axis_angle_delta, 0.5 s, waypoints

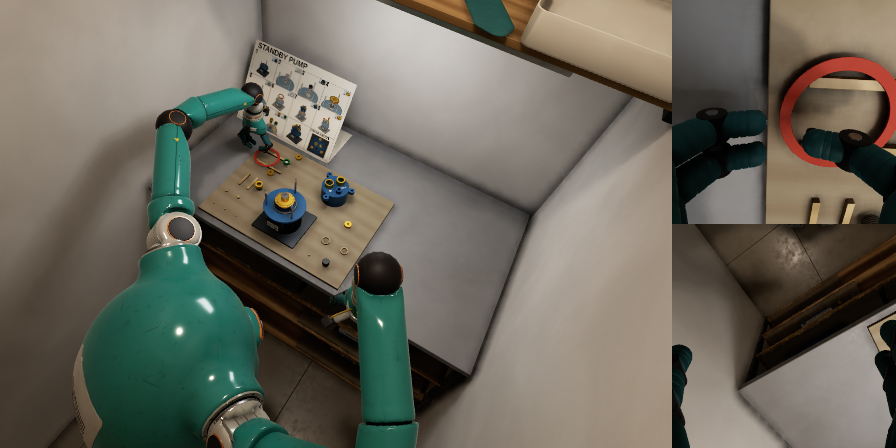R 325 -180 358, 0 0 -100, 0 100 0, 126, tips 0 -75 146, 12 74 147, -12 74 147. L 456 649 42, 0 -2 -100, 50 -86 2, 22, tips 0 20 129, 12 -19 130, -12 -18 130. Base. Camera 72 -377 1145, 36 45 -82, 87 -49 11

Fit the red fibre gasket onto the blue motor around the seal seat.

right position: 0.0 0.0 0.0
left position: 0.0 0.0 0.3; rotation: -0.03 1.00 -0.03 0.1; gripper: 7.1; thumb: 0.0 3.1 1.8; index: 0.0 -3.4 1.8; middle: 0.0 -3.4 1.8
base: 0.0 0.0 0.0
